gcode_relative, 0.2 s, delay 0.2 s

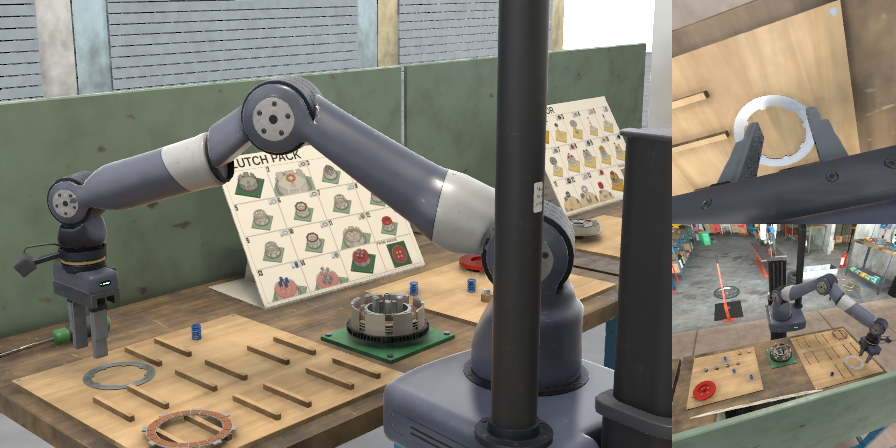R 558 403 922, 0 1 -100, 99 13 0, 46. Base. Camera -747 916 1422, 78 -58 -23, -60 -80 -2

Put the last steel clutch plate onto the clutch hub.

G91 G1 X-2.6 Y-4.9 Z-0.1
